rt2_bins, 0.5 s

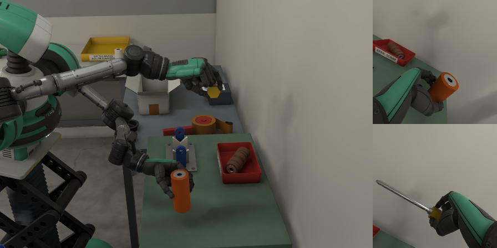R 676 -111 393, 57 13 -81, 79 18 59, 9, tips 14 35 122, 14 72 124, 6 45 62, -10 43 56, -22 41 51. L 602 -182 113, 61 -68 -41, -75 -67 0, 43, tips 14 -16 124, 25 -73 125, 7 -74 126, -9 -40 60, -20 -39 54. Camera 790 -1064 819, -17 86 -48, 98 18 -1

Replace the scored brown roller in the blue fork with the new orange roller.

0 128 128 128 128 128 128 255 128 128 128 128 128 128 128 128 128 128 128 128 128 128 128 146 215 159 216 172 117 179 129 128 128 128 128 128 128 128 128 128 128 127 127 127 126
